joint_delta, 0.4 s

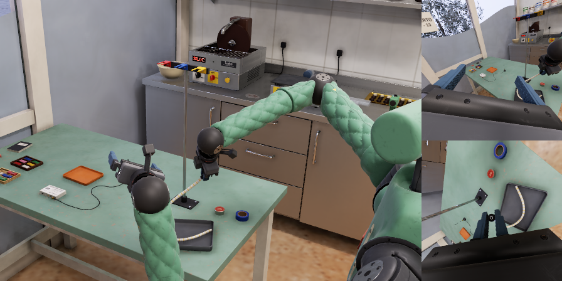R joints 114 50 -115 118 75 -94 20, 737 -307 255, 27 -43 -86, -64 59 -49, 15. L joints 42 6 -2 125 49 -81 149, 764 105 480, 69 -72 -7, -68 -61 -41, 110. Torso joints 653. Camera 119 1062 1052, 37 -84 -40, -91 -42 4

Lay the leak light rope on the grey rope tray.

R421526524537444526750485 L499500500500500501499500
